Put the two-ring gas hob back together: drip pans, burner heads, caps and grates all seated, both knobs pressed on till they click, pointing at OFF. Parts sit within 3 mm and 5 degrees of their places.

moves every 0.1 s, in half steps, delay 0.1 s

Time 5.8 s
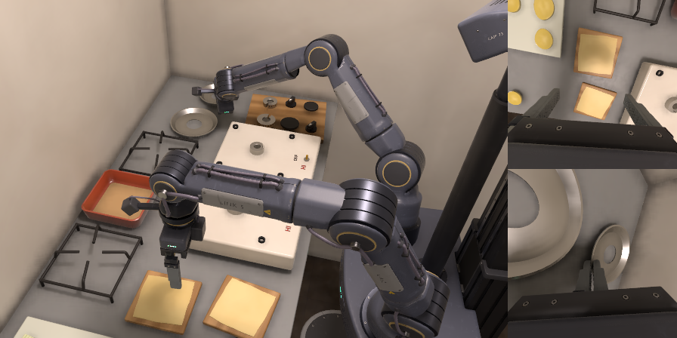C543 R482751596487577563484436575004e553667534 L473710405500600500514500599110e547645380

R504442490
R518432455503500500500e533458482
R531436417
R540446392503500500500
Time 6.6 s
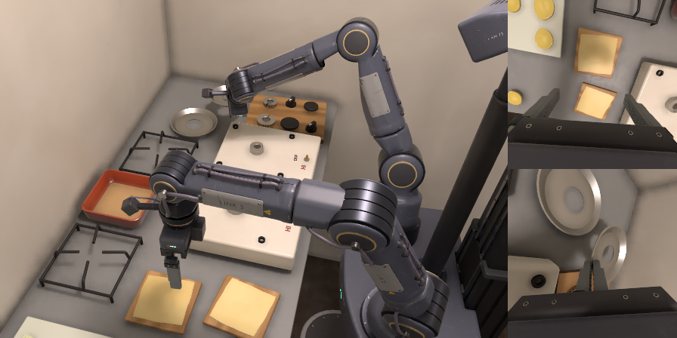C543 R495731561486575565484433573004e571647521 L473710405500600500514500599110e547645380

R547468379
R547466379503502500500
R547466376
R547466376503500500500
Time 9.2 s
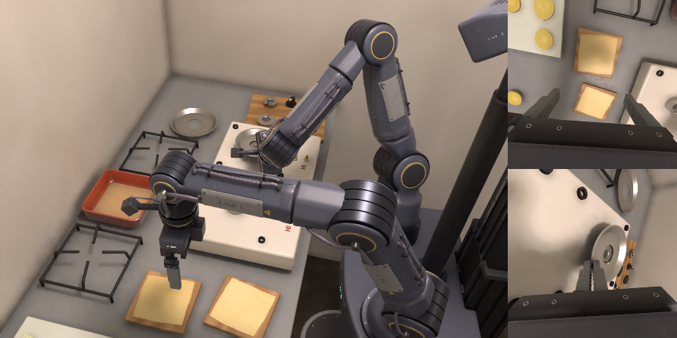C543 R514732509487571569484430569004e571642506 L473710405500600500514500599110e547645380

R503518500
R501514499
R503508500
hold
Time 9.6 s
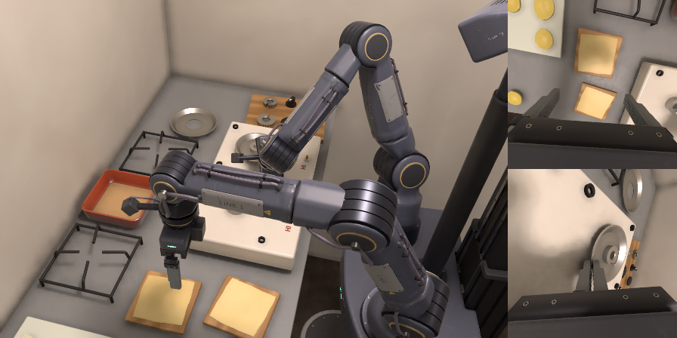C543 R514735509487571569484430569004e568643506 L473710405500600500514500599110e547645380

hold
R503498500500500500500
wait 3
R500498500500500500510
R500498500500500500505
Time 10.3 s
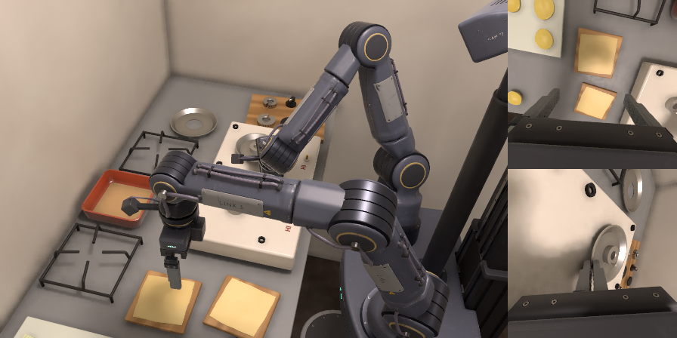C543 R514735509487571569484430569004e569643506 L473710405500600500514500599110e547645380

hold
R503500500
R504494493
R506470483
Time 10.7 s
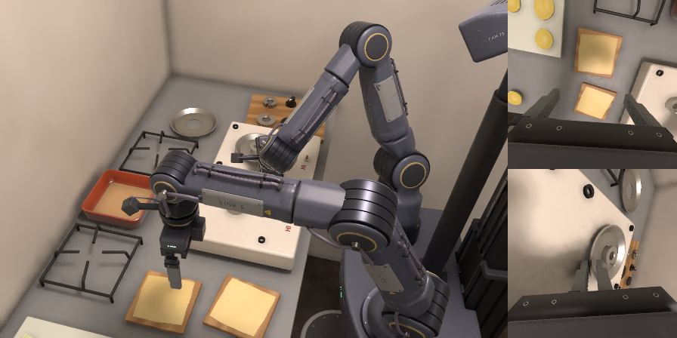C543 R514735509487571569485430569008e569643506 L473710405500600500514500599110e547645380

R503444489493506498500
R494436523476520498500
R485450562459534498500
R476486590448544498500
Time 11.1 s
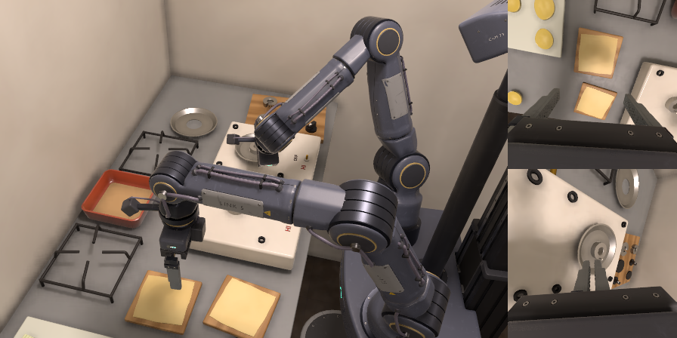C543 R513724510494579561491438578007e575641509 L473710405500600500514500599110e547645380

R467514607441550502500
R463526611439550509500
R460526611442550515500
R459522610445550520500
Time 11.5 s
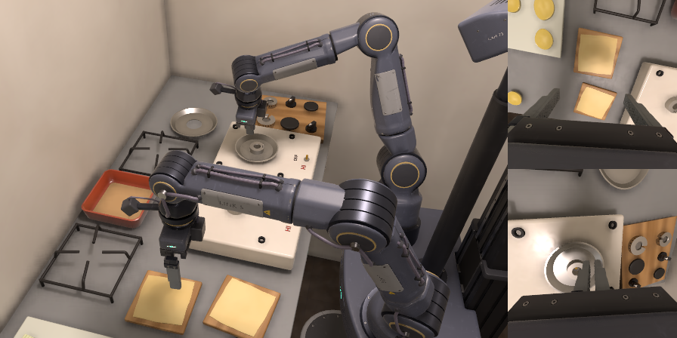C543 R506727533507598521524478594007e577644519 L473710405500600500514500599110e547645380

R456520607446550527500
R453520610447550532500
R450518612450550535500
R447516612456550540500
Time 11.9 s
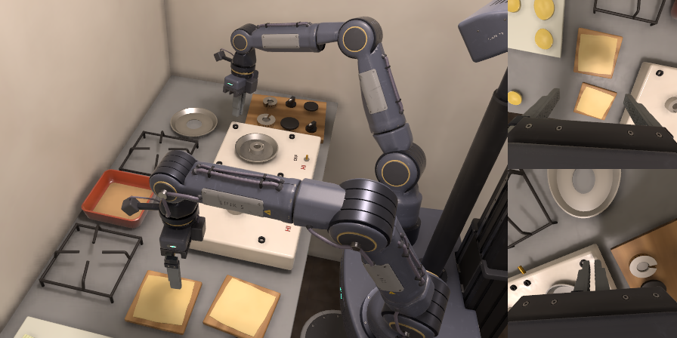C543 R496731557487597481558523579007e572653532 L473710405500600500514500599110e547645380

R447522607460548542500
R449536597465542542500
R456548573475534535500
R470554535487520521500
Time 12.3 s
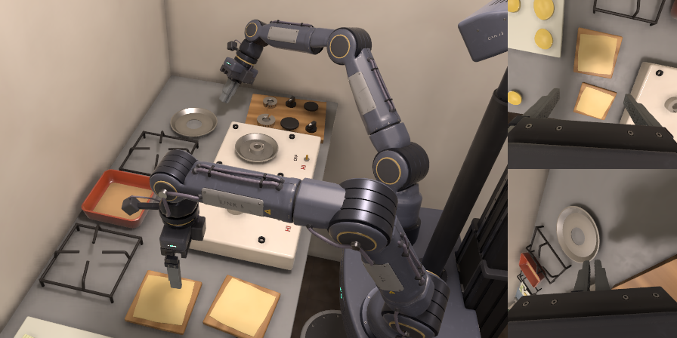C543 R485738581451581466566559546007e570668548 L473710405500600500514500599110e547645380

R483544497
R493524487
hold
hold
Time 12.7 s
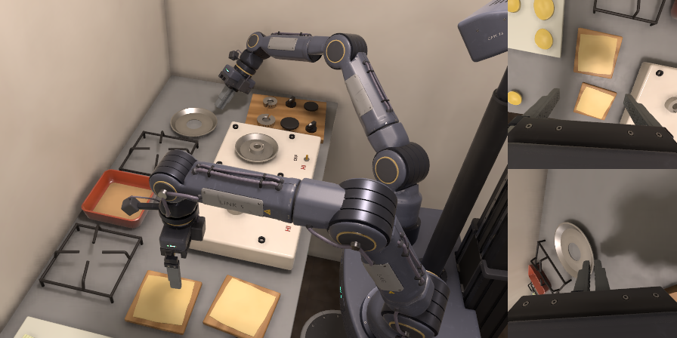C543 R482745583445576466565564541007e569675553 L473710405500600500514500599110e547645380

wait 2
R500498494
R502498493
hold
R501496496
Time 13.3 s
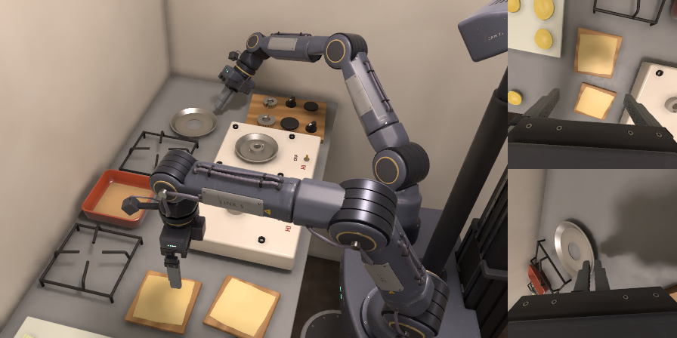C543 R481745582445577466565564541007e569674553 L473710405500600500514500599110e547645380

hold
hold
R493512493
R483526488499500499500
R480530486
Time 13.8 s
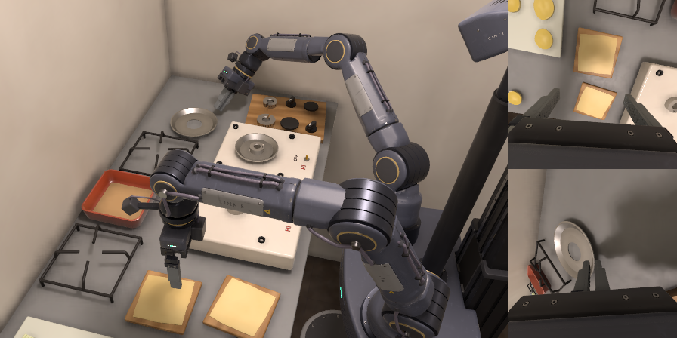C543 R480747581445577466565564541007e569675553 L473710405500600500514500599110e547645380

R485524490
R493512493
hold
hold
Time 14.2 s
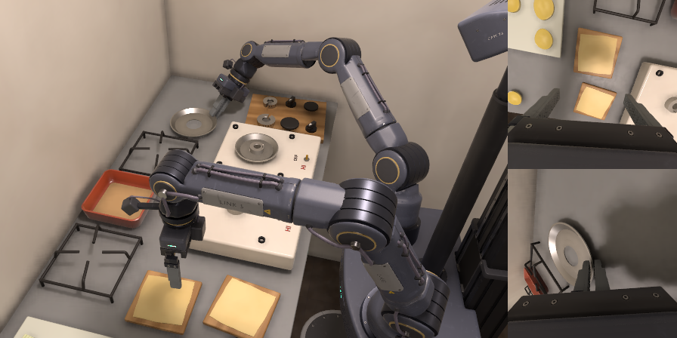C543 R477752579446577466565564540007e566678553 L473710405500600500514500599110e547645380

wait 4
R503496500
hold
hold
R501498499
hold
R501498499500500500493
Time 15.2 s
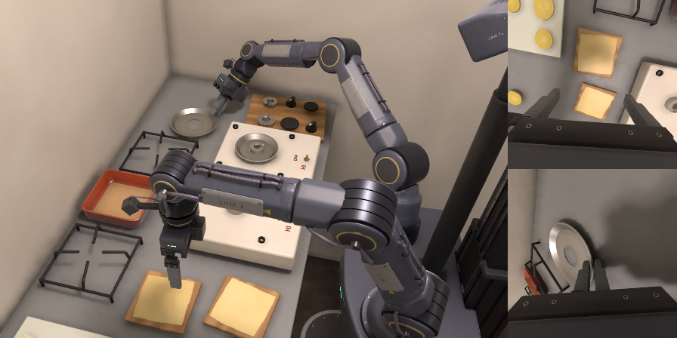C543 R477752580446577466565564540007e566678553 L473710405500600500514500599110e547645380

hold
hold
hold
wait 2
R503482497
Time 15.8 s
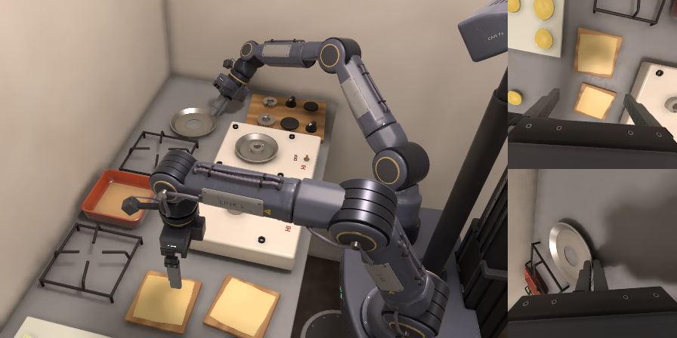C543 R477751580446577466565564540004e566678553 L473710405500600500514500599110e547645380

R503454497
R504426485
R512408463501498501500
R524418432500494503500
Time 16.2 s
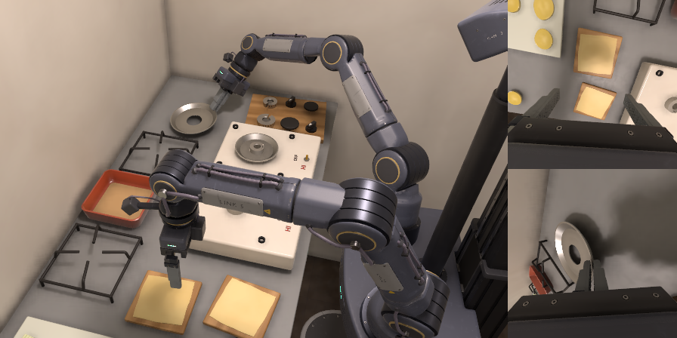C543 R478741578446577466565564540005e569670549 L473710405500600500514500599110e547645380

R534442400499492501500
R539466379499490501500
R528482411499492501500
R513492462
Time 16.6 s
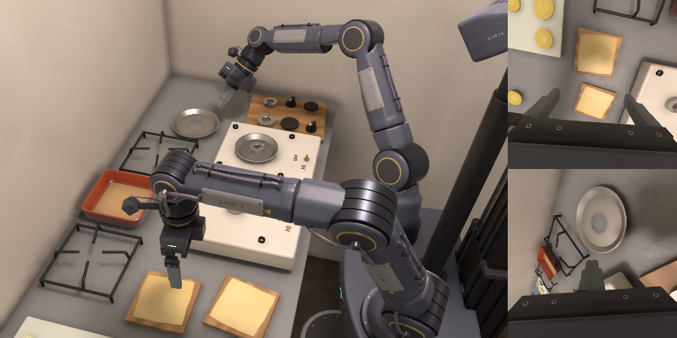C543 R484730560446576463562565543000e577658542 L473710405500600500514500599110e547645380

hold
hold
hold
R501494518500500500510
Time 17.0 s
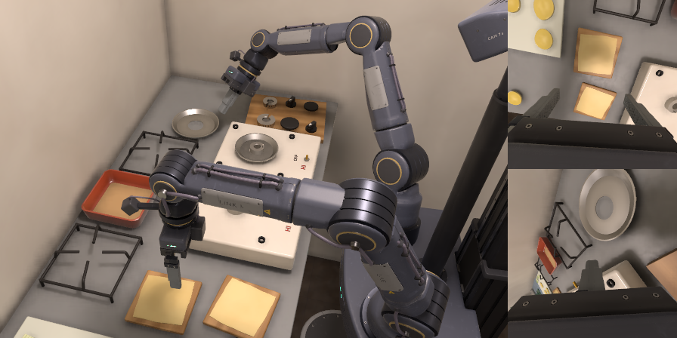C543 R485730556447576462562565544000e579656540 L473710405500600500514500599110e547645380

R501494544500502500509
R502514576501506499500
R503536595501508499500
R500552595501508499500
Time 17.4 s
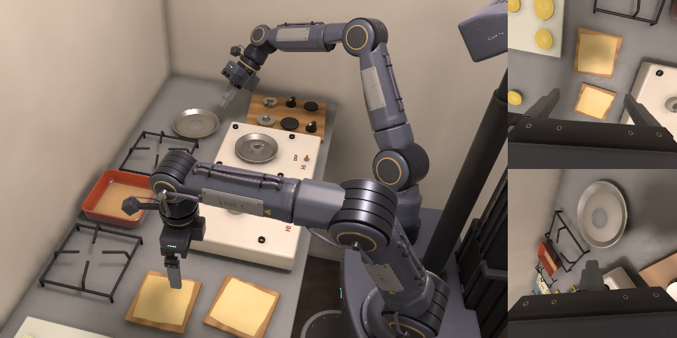C543 R485730565446576463563565543000e577660543 L473710405500600500514500599110e547645380

R496556582
R492552544501504501500
R491542508
R494520491
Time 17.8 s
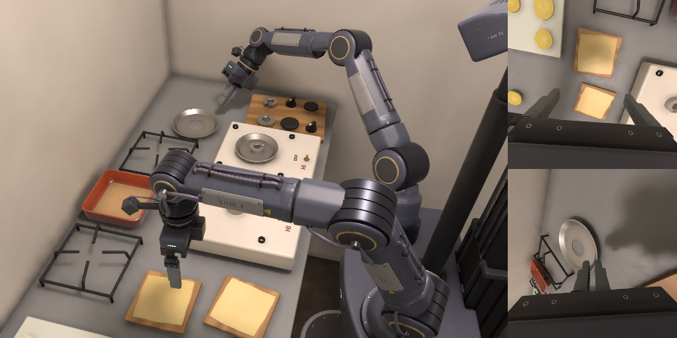C543 R484743581445576466565565540008e571672552 L473710406500600500514500599110e547645380

hold
R500498497
hold
R501498499
hold
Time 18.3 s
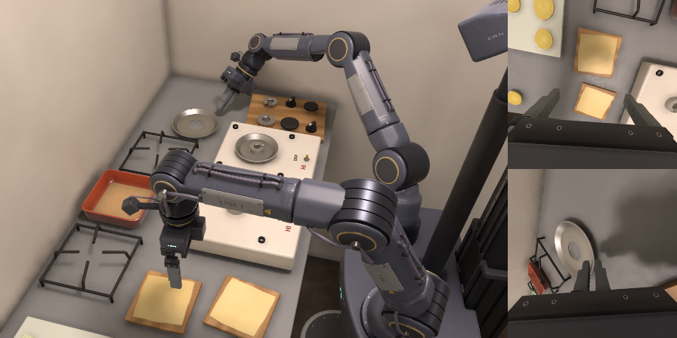C543 R483745581445576466565565540008e570673552 L473710405500600500514500599110e547645380

R496506496
R487520490501500499500
R482528487
R482526487
R489516491500500500500
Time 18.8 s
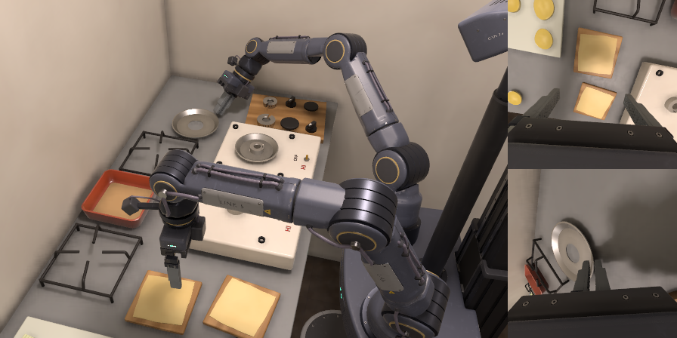C543 R480750579446577466565564541008e567675552 L473710405500600500514500599110e547645380

R497506494
hold
hold
R501498499500500500492
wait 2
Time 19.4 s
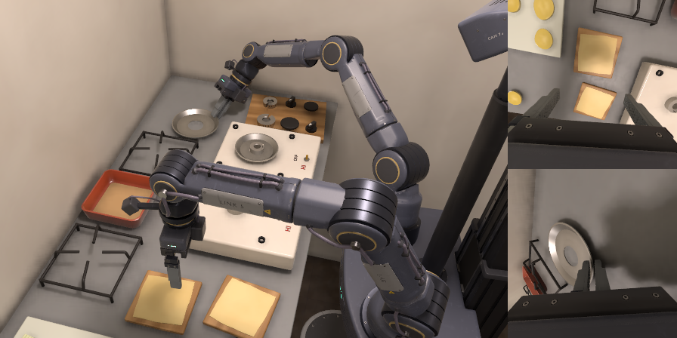C543 R479752578446577466565564541008e567676552 L473710405500600500514500599110e547645380

hold
hold
hold
R503484497
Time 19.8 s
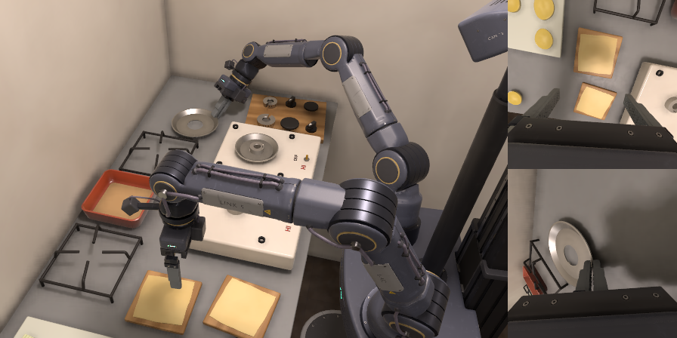C543 R479752578445577466565564541003e567676552 L473710405500600500514500599110e547645380

R503456497
R504424485
R510406462499496501500
R522412431499494501500
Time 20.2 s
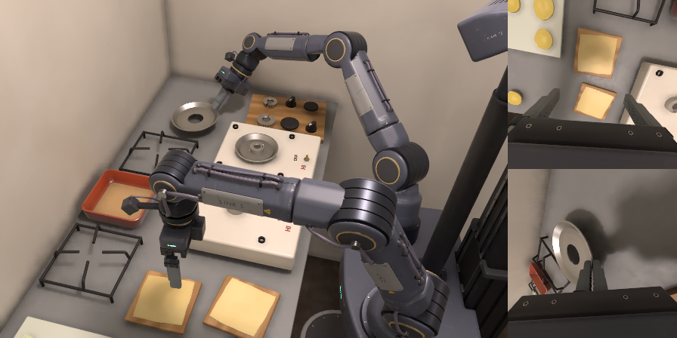C543 R480738575446577466565564541003e570669548 L473710405500600500514500599110e547645380

R533438399499492504500
R540462380499490504500
R540472375497490503500
R540476375499490501500
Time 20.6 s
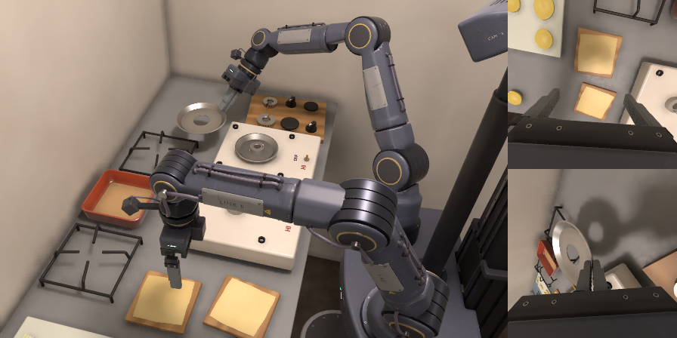C543 R486729555446576462561566544003e579656541 L473710405500600500514500599110e547645380

R540478375499490501500
R542476371497490503500
R542476373497490503500
R542478373499490501500
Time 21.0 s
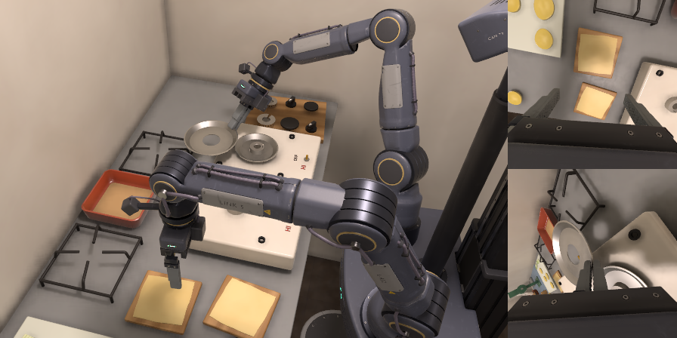C543 R494725528448574458557567547003e590646530 L473710405500600500514500599110e547645380

R542478371497488500500
R540478375496488501500
R541476376497490503500
R540486380497492503500
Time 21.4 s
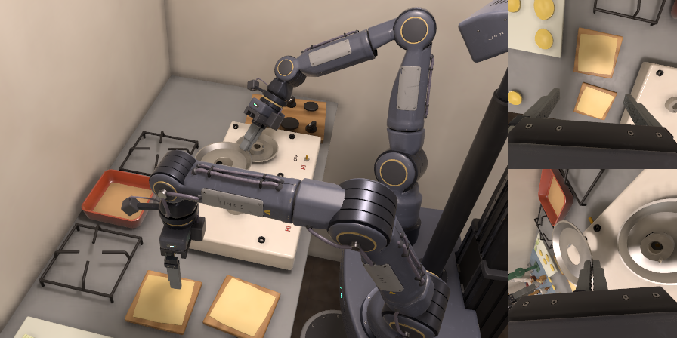C543 R503720500451573453553568551003e600641522 L473710405500600500514500599110e547645380

R537502389497492503500
R528522417499492501500
R515538463
R504538490
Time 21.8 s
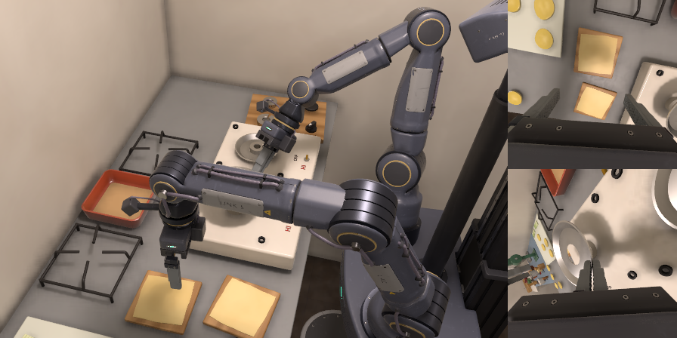C543 R510723480453572450549569553003e605639518 L473710405500600500514500599110e547645380

hold
R501502501
hold
hold
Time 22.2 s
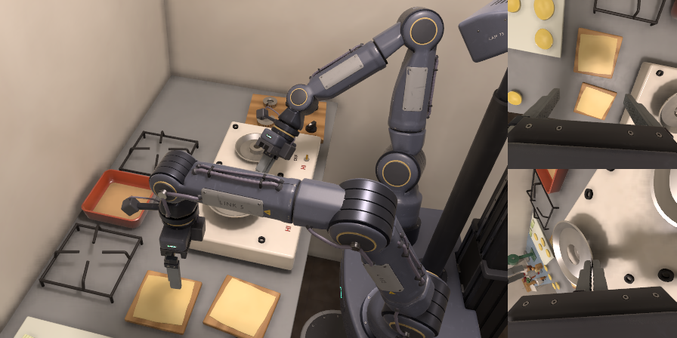C543 R510727480453572450549569553003e602640520 L473710405500600500514500599110e547645380

hold
hold
R501500501499500501500
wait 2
R501498499
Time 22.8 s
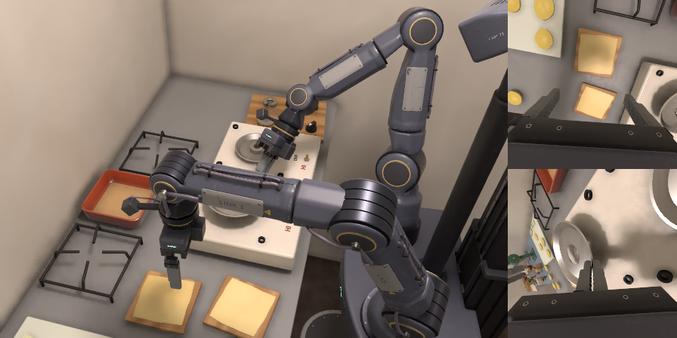C543 R510727480452572449549570553003e601640520 L473710405500600500514500599110e547645380

hold
R501500499
R503508497501500501500
R504518496501500504500
R504520496
R504518499501500501500
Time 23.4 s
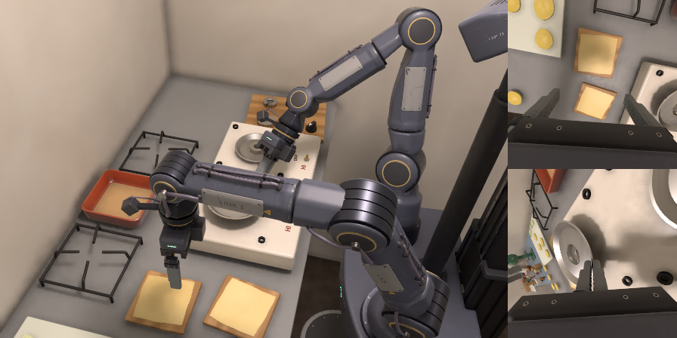C543 R510730479451571450548570553003e600640521 L473710405500600500514500599110e547645380

R504516499
R501516499
R501516499
R503514500
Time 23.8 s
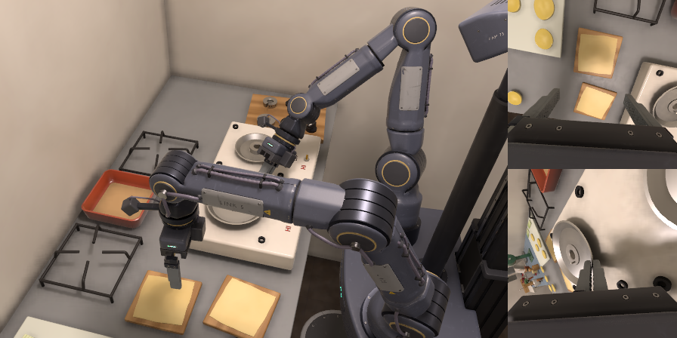C543 R510733479451572450548570554003e598641522 L473710405500600500514500599110e547645380

R503508500
hold
R501498499
hold
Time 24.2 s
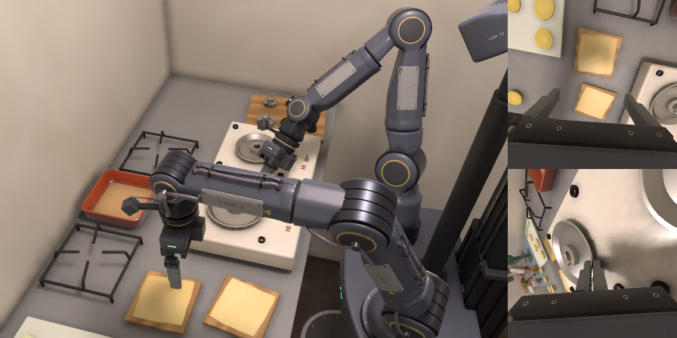C543 R510735479451572450548570554003e596641523 L473710405500600500514500599110e547645380

R501498499500500500510
R501498499500500500509
hold
hold
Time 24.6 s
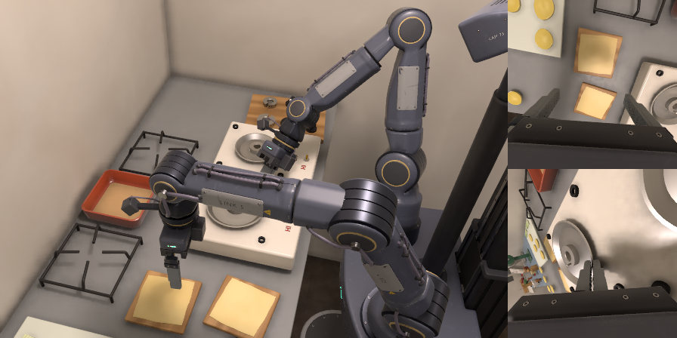C543 R510735479451572450548569554003e596641523 L473710405500600500514500599110e547645380

hold
hold
R504500501
R511490509
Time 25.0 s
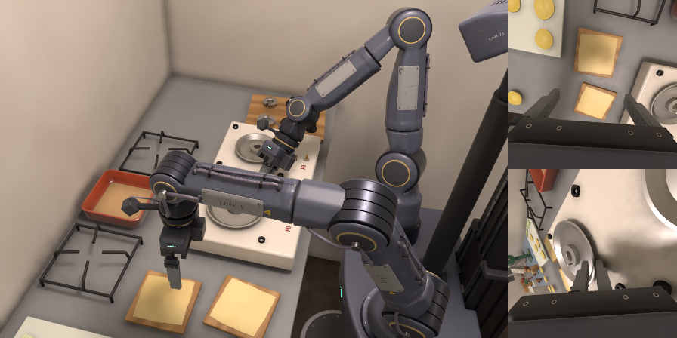C543 R510735479451572450548570553012e596641522 L473710405500600500514500599110e547645380

R518478516
R521474519
R517478514
R510486507
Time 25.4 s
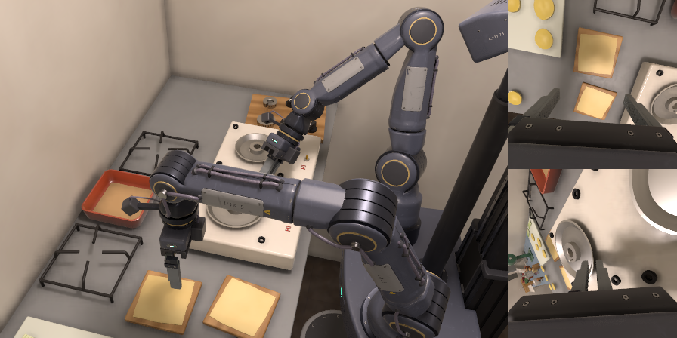C543 R514730483451572450548570554012e603640519 L473710405500600500514500599110e547645380

hold
hold
hold
R503474511500500500540
R504452530501502499540
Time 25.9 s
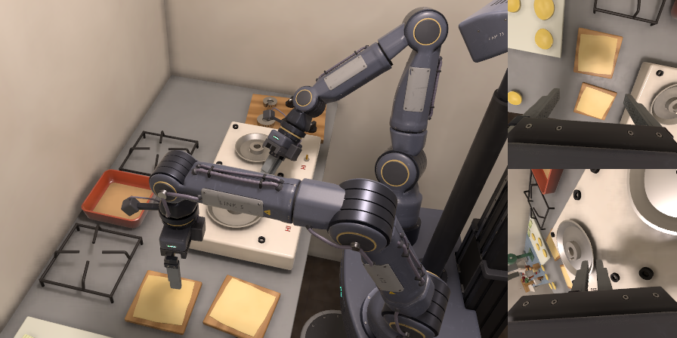C543 R514729483452572450548569554012e605639518 L473710405500600500514500599110e547645380

R506454569507504493540
R508474603514506486540
R509494625519508482535
R512508630517510480500
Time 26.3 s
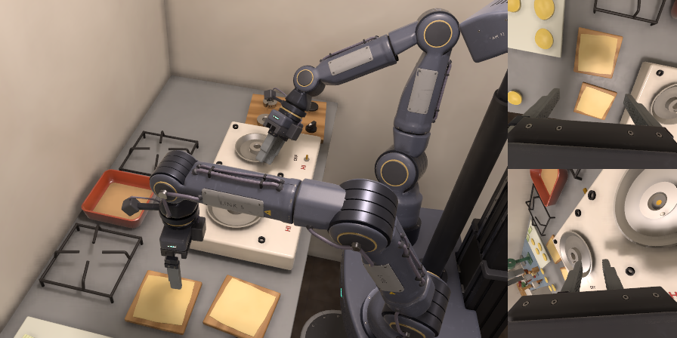C543 R515721500455578457554562557048e610639515 L473710405500600500514500599110e547645380

R512514636519510479500
R512516636519510479500
R511516632519510479500
R514514635517510478500
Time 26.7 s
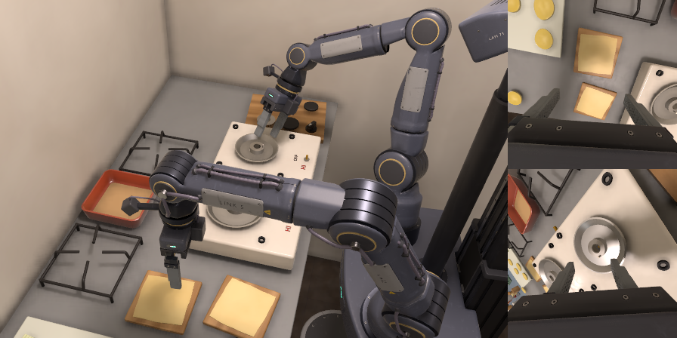C543 R517724529465589471567545559061e603640520 L473710405500600500514500599110e547645380

R514512632517510478500
R514512635517510478500e457524545
R512512630516510479500
R514512635516510479500
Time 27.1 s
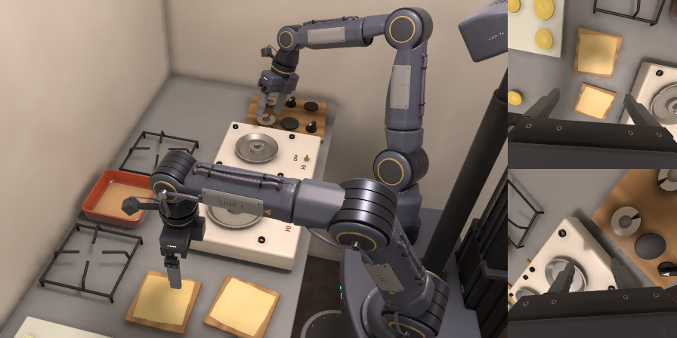C543 R519727554477596483576529558061e596643526 L473710405500600500514500599110e547645380

R514512632517508478500
R514514626517508478500
R511530609513508482500
R509548589510506485500
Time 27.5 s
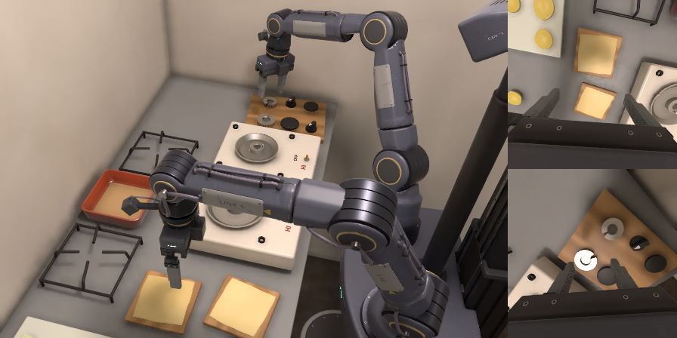C543 R523730586494600496584507555061e582654539 L473710405500600500514500599110e547645380

R505556551507504490500
R501548513
R501526496
R501506496
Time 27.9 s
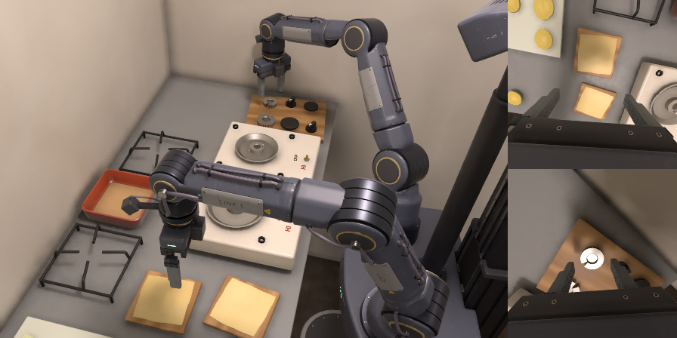C543 R523741595501600500585500552061e577659543 L473710405500600500514500599110e547645380

R500498497
hold
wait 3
R501496496
hold
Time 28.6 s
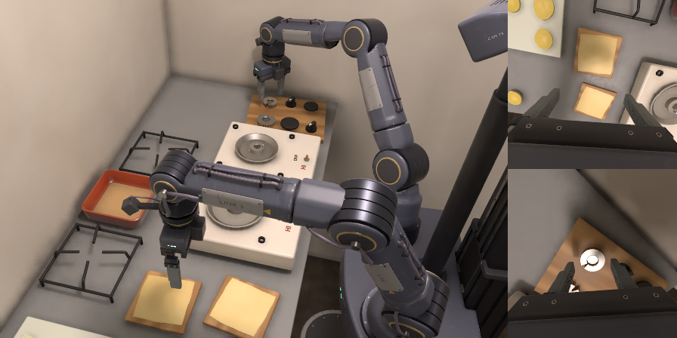C543 R523742595500600500585500553061e577659543 L473710405500600500514500599110e547645380

hold
hold
R503514500
R504530499
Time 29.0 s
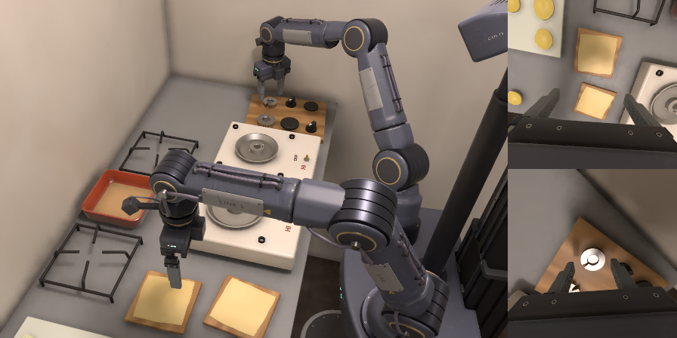C543 R523742595500600500585500553061e577659543 L473710405500600500514500599110e547645380

R504534499
R501526499
hold
R501504499
